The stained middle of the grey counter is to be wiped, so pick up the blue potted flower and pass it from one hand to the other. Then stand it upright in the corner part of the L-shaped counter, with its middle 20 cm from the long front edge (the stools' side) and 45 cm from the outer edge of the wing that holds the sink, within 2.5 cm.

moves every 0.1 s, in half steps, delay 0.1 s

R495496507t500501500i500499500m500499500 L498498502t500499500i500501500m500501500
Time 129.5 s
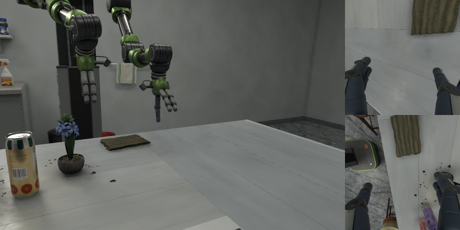C513 R430538469500600501545501410126t500425646i512574647m488574647e386448515 L498558490521588457461548579126t500575645i512426647m488426647e454499578

R499498494497504494500t500509500i500491500m500491500 L494498501498500502500t500495500i500505500m500505500
R509500475492510487500t500512500i500488500m500488500 L490496501495498507500t500495500i500505500m500505500
R516502453487518478500t500511499i500489499m500489499e473558497 L486494498492496513500t500495500i500505500m500505500
R520500441484526472500t500503500i500498500m500498500e466562499 L479492497488494520500t500495500i500504500m500504500
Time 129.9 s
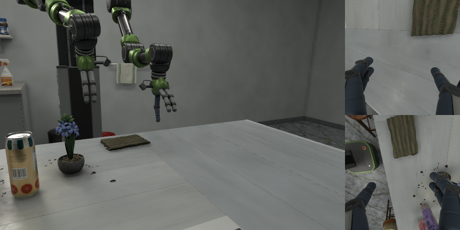C513 R432539465505600497540496409107t500437646i512562647m488562647e384453515 L497558490519588456459548577121t500570646i512432647m488432647e454500579

R519494433484530468500t500517502i500488502m500488502e463548493 L475492495485492526500t500495500i500504500m500504500
R517490433483532466500t500504501i500497501m500497501e463544493 L471492496482492531500t500490502i500507501m500507501
R510486436485534466500t500517501i500487501m500487501 L471490494480492533500t500499500i500502500m500502500
R505484443487534465500t500495498i500502498m500502498 L469488492480492535500t500490501i500508501m500508501
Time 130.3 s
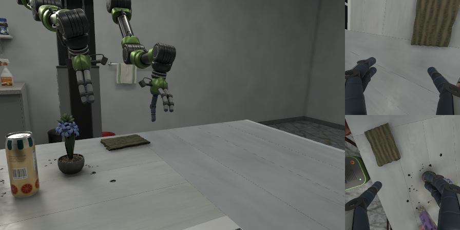C513 R436538454521597487522482404090t500447647i512554648m488554648e378461514 L493557488508585448448548571107t500562647i512438647m488438647e455501581

R497482448489534465500t500506500i500496500m500496500 L467490494480490535500t500503499i500498499m500498499
R492480457491534465500t500491499i500506499m500506499 L467492494480490535500
R485482462493534465500t500493499 L467492494478490535500i500496499m500496499
R482484468495534464500 L467490492478490535500
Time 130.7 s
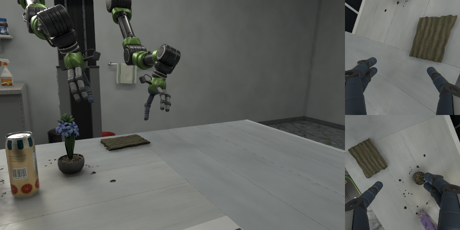C513 R436535445535591477500475403095t500444646i512556647m488556647e370474515 L487556487495579439436544563110t500564646i512437647m488437647e456503584

R478486471497534464500t500497499 L469490492478490535500
R476490473497534464500 L469492494480492535500
R476494475497534464500 L469492494480492533500
R476498475497534464500 L467492492480490533500
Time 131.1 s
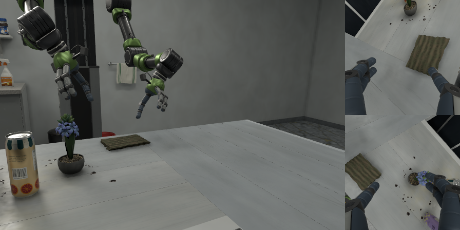C513 R433534440547582468477477406099t500441645i512557647m488557647e362485518 L482554485484570430425537554111t500565646i512437647m488437647e457505587

R478500475495532464500 L467492492478490535500
R480502474495534464500 L467492494478490535500
R486502472493534465500 L467492494478490535500
R488502467491534465500 L467492492480490535500
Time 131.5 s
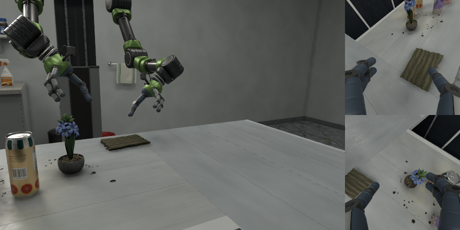C513 R431534435555572457456481412099t500441645i512557647m488557647e356493523 L477553483477558422416528546111t500565646i512437647m488437647e456507590

R491500465491534465500 L467494492480490535500
R491500463492534467500 L467494494480492535500
R491500463492534467500 L467494494478492533500
R491500463490534467500 L467492492478490533500
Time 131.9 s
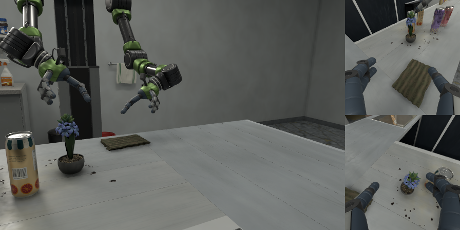C513 R430534428558559444437488423099t500441645i512557647m488557647e352498526 L471552481471544415409516539111t500565646i512437647m488437647e455508592

R493500465490532467500 L469492492480490533500
R494500469490530471500 L471494494482492531500
R495500474493526475500 L475494495485492526500
R495500480493520481500 L480496499488494520500
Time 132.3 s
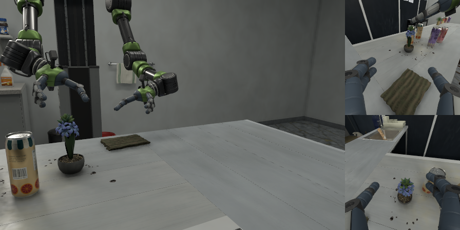C513 R429534423556547432424496435099t500441645i512557647m488557647e350501529 L467551480469529410406504534111t500565646i512437647m488437647e454509593

R496498486496514486500 L486496500492496513500
hold
hold
hold
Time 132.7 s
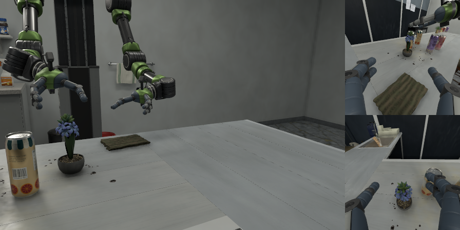C513 R428534420554542428420500440099t500441645i512557647m488557647e350502530 L465551479469525408405500532111t500565646i512437647m488437647e453510594

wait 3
R499496504 L496496503
R497496506
L497496504
hold
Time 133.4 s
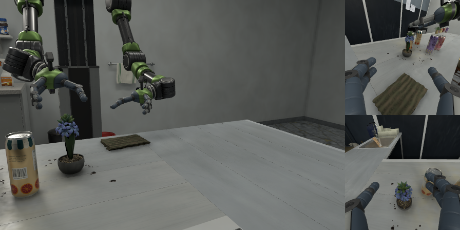C513 R428534421554542428420500440099t500441645i512557647m488557647e350502530 L465550479469524408405500532111t500565646i512437647m488437647e453510594

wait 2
R500496502
L498496502
Re501506496 Le502510498
R498496502e502518498 Le500520500
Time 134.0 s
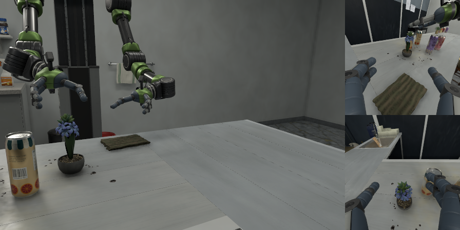C513 R428534421554542428420500440099t500441645i512557647m488557647e350503531 L465550480469524408405500532111t500565646i512437647m488437647e453510594

Re502528498 Le498534502
R498496502e502536498 Le497540504
Re501540496 Le497548504
Re501546496 Le497552504
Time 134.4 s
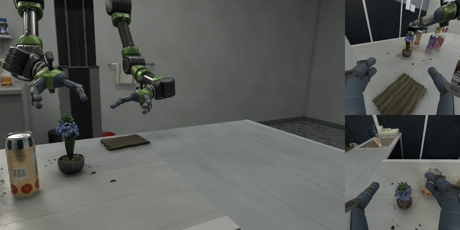C513 R428534421554542428420500440099t500441645i512557647m488557647e350508531 L465550480469525408405500532111t500565646i512437647m488437647e452517596

Re503548496 Le497556504
Re503550494 Le498558502
Re503550494 Le498558502
Re503548492 Le500554500
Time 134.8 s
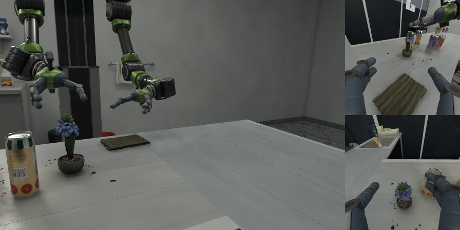C513 R428534421554543428420500440099t500441645i512557647m488557647e350517530 L465550480469525408405500532111t500565646i512437647m488437647e451527597

Re503544492 Le502550498
R498498502e503538492 Le502544498
Re503532492 Le501536496
Re503524494 Le503528496
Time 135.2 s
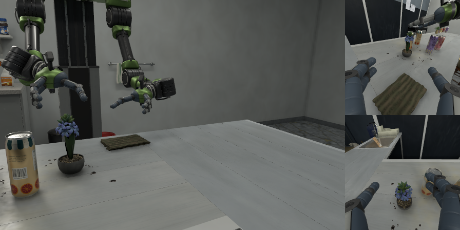C513 R428533421554542428420500440099t500441645i512557647m488557647e350524530 L465550480469525408405500532111t500565646i512437647m488437647e450534598

R498500502 L498500502
hold
hold
hold
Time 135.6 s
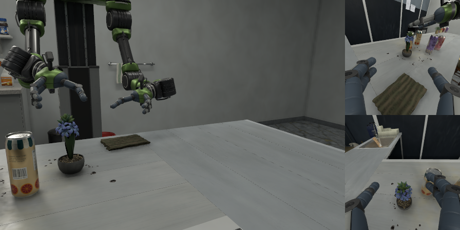C513 R428534421554542428420500440099t500441645i512557647m488557647e350526529 L465550480469524408405500532111t500565646i512437647m488437647e450537598

R502516500t500507500i500494500m500494500
R507536495t500502500i500501500m500501500
R513562490t500511501i500493501m500493501
R514578486t500503500i500498500m500498500
R514580484t500504499i500492499m500492499
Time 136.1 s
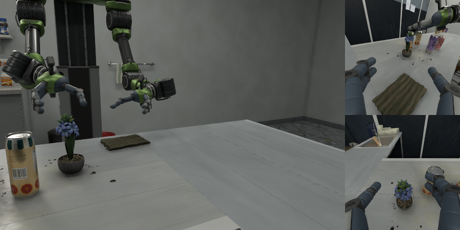C513 R430540419554542428420500440088t500448646i512554647m488554647e351525529 L465550480469524408405500532111t500565646i512437647m488437647e450537598

R512574486t500503499i500498499m500498499
R511558489t500503500i500496500m500496500
R507544491t500512500i500492500m500492500
R503526496t500523498i500482499m500482499
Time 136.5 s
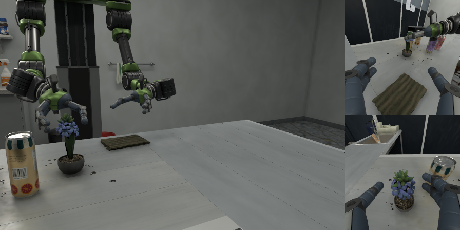C513 R432551417554542428420500440079t500452645i512548647m488548647e353522526 L465550480469524408405500532111t500565646i512437647m488437647e450537598

Rt500498500i500500499m500500499
Ri500506500m500506500
Rt500485500i500508500
Rt500494500
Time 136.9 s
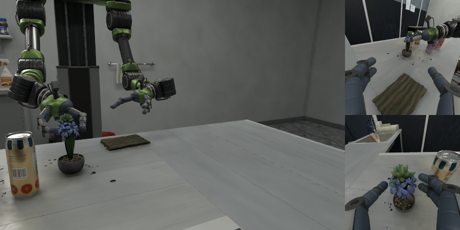C513 R432554416554542428420500440073t500455645i512545646m488545646e353521525 L465550480469524408405500532111t500565646i512437647m488437647e450537598

Rt500499500i500501500
Rt500505500i500495500m500496500
Rm500495500
Rt500505500i500495500m500495500
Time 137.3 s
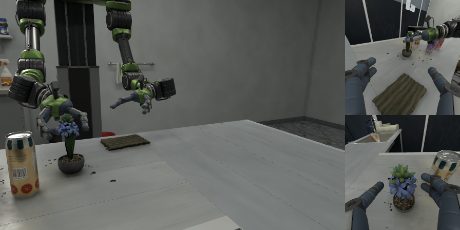C513 R432554416554542428420500440074t500453645i512545646m488545647e353521525 L465550480469524408405500532111t500565646i512437647m488437647e450537598

Rt500505500i500495500m500495500
Rt500505500i500495500m500495500
Rt500505500i500495500m500495500
Rt500505500i500495500m500495500
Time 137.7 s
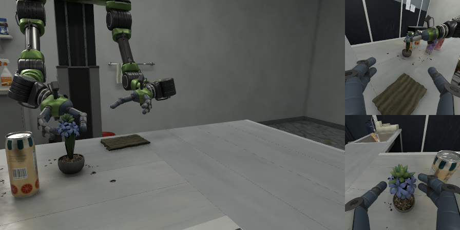C513 R432554416554542428420500440062t500459645i512539646m488539647e353521525 L465550480469524408405500532111t500565646i512437647m488437647e450537598

Rt500505500i500495500m500495500
Rt500501500i500495500m500495500
Rt500499500i500501500m500495500
Ri500501500m500495500
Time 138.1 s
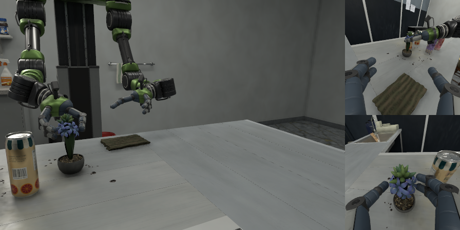C513 R432554416554542428420500440057t500461645i512536647m488534647e353521525 L465550480469524408405500532111t500565646i512437647m488437647e450537598

Rt500504500i500498500m500499500
Rt500509499i500494499m500498499
Rt500512498i500492499m500495499
R498496502t500510498
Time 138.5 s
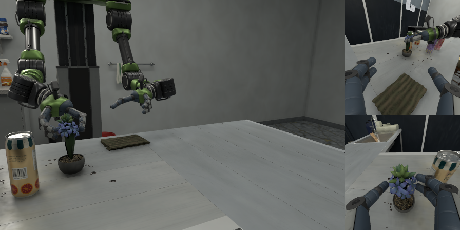C513 R432554416554542428420500440054t500463645i512536646m488533647e353521525 L465550480469524408405500532111t500565646i512437647m488437647e450537598

R499484504498496500500i500492499m500493499
R501472508498492500500
R507456521500486500500
R515446538500478500500
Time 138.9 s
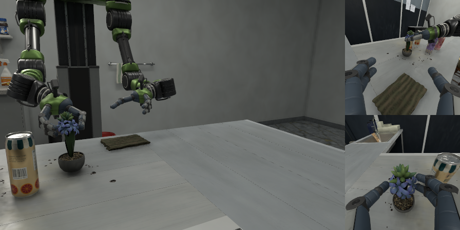C513 R433551417557542429422500437053t500464645i512536646m488533647e353521525 L465550480469524408405500532111t500565646i512437647m488437647e450537598

R530444563500472500500
R543446583500466500500
R553450596500462500500
R558450601500460500500
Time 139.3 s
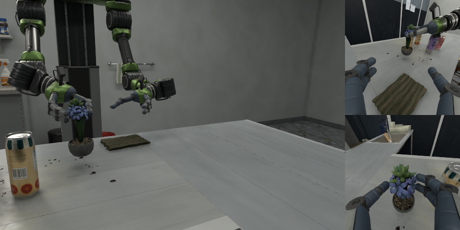C513 R439543428568542440434500425053t500464645i512536646m488533647e353523528 L465550480469524408405500532111t500565646i512437647m488437647e450537598

R560448603500460498500
R558448603500460498500
R555452598500462500500
R550458590500464500500
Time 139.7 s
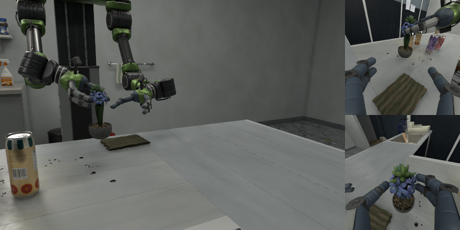C513 R449535445579542456451500413053t500464645i512536646m488533647e356524530 L465550480469524408405500532111t500565646i512437647m488437647e450537598

R542464577500470500500
R535470566500476500500
R527476549500482500500
R519482536500486500500
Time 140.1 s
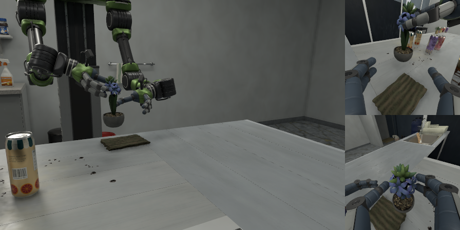C513 R455530456585542468465500406053t500464645i512536646m488533647e359524531 L465550480469524408405500532111t500565646i512437647m488437647e450537598

R511488521
R504492512
hold
hold
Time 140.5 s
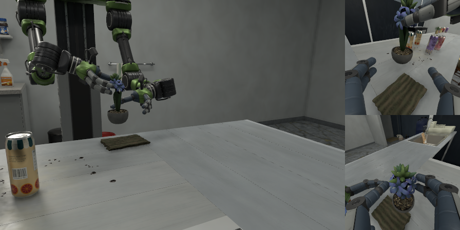C513 R457529459586542471468500405053t500464645i512536646m488533647e359523531 L465550480469524408405500532111t500565646i512437647m488437647e450537598

hold
L494498485t500497500i500504500m500504500
L487500463502500498500t500496500i500505500m500505500
L480502438503500496500t500496500i500505500m500505500
L474506425505500495500t500496500i500505500m500505500
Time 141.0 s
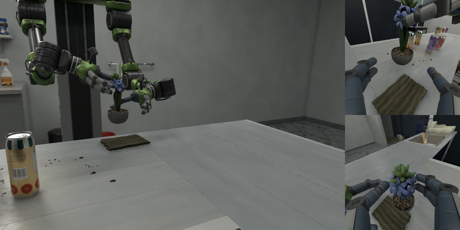C513 R457529459586542471468500405053t500464645i512536646m488533647e359523531 L464550476469525408405500532104t500561646i512440647m488440647e451535594

L474508423505500495500t500496500i500505500m500505500
L475510433t500496500i500505500m500505500
L479510448504500497500t500496500i500505500m500505500
L485508464t500496500i500505500m500505500
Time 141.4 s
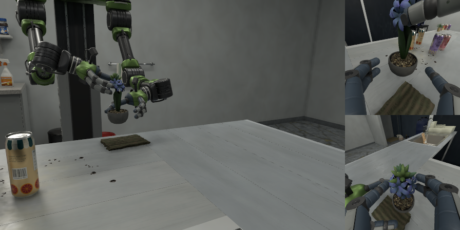C513 R457529459586542471468500405053t500464645i512536646m488533647e359523531 L460552464470528409405501532094t500557646i512446646m488446646e453529585

L491504479t500496500i500505500m500505500
L495500491t500496500i500505500m500505500
Lt500496500i500505500m500505500
Lt500496500i500505500m500505500
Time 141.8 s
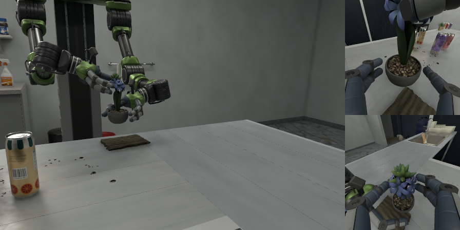C513 R457529459586542471468500405053t500464645i512536646m488533647e359524531 L459553460470529409405501532083t500552646i512452646m488452646e453527582

Lt500496500i500505500m500505500
Lt500496500i500505500m500505500
Lt500496500i500505500m500505500
Lt500496500i500505500m500505500
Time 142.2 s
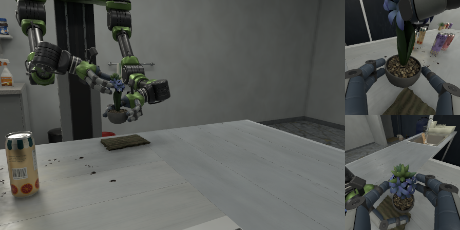C513 R457529459586542471468500405053t500464645i512536646m488533647e359523531 L459553460470529409405501532073t500547646i512458646m488458646e453527582

Lt500496500i500505500m500505500
Lt500496500i500505500m500505500
Lt500501500i500500501m500505500
Lt500499500i500501500m500501500
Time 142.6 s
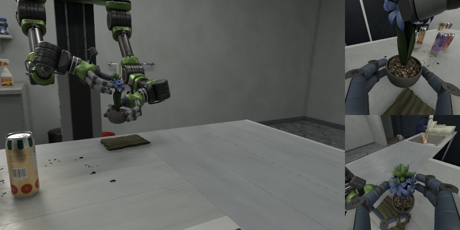C513 R457529459586542471468500405053t500464645i512536646m488533647e359523531 L459553460470529409405501532066t500545646i512461647m488463646e453527582

Lt500495500i500504500m500502500
Lt500489499i500507499m500505499
Lt500487498i500509499m500508499
hold
Li500511499m500510499
